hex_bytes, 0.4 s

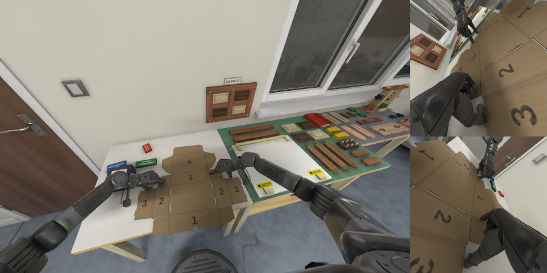R 89 690 433, -10 98 19, -99 -12 10, 70, tips 15 -11 123, 15 103 124, 6 43 74, -10 40 66, -21 39 60. L -267 708 373, 4 98 21, -91 12 -40, 20, tips 16 -23 106, 17 -72 107, 6 -43 75, -10 -40 66, -21 -39 60. Base. Camera 708, 0 67 74, 100 0 0

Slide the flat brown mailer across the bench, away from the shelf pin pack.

7F486074680F7FF8094AA8048157F88008008008008008008008008008008008007EC7A673C8147FD7FDC4D80D801800800800800800800800800800800800800800800800800
